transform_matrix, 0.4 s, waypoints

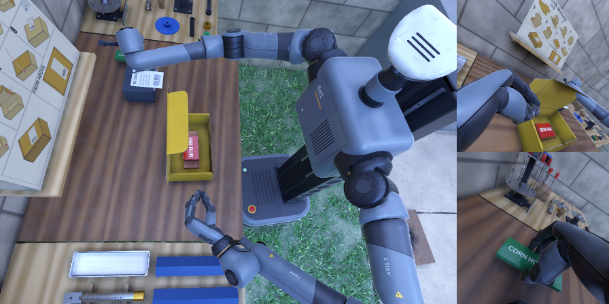R 685 -481 812, 13 -6 -99, -14 -99 4, 40, tips 17 16 124, 26 72 125, 6 72 124, -15 72 121. L 481 149 931, -12 -97 -23, -99 13 -5, 0, tips 16 -41 123, 24 -52 124, 6 -50 125, -13 -52 121. Base. Camera 536 296 1636, -20 -35 -91, -98 15 16
right matrix: 0.981 -0.142 0.133 0.685 -0.135 -0.989 -0.059 -0.481 0.140 0.040 -0.989 0.812; gripper: 0.040; thumb: 0.017 0.016 0.124; index: 0.026 0.072 0.125; middle: 0.006 0.072 0.124; ring: -0.015 0.072 0.121
left matrix: -0.082 -0.990 -0.117 0.481 -0.222 0.133 -0.966 0.149 0.972 -0.054 -0.230 0.931; gripper: 0.000; thumb: 0.016 -0.041 0.123; index: 0.024 -0.052 0.124; middle: 0.006 -0.050 0.125; ring: -0.013 -0.052 0.121
base: 0.000 0.000 0.000

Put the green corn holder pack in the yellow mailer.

right matrix: 0.981 -0.141 0.131 0.681 -0.134 -0.989 -0.058 -0.483 0.138 0.039 -0.990 0.826; gripper: 0.025; thumb: 0.018 0.035 0.120; index: 0.025 0.062 0.123; middle: 0.006 0.068 0.123; ring: -0.015 0.070 0.121
left matrix: -0.083 -0.990 -0.117 0.481 -0.222 0.133 -0.966 0.149 0.972 -0.054 -0.231 0.931; thumb: 0.016 -0.043 0.122; index: 0.024 -0.049 0.124; middle: 0.006 -0.050 0.124
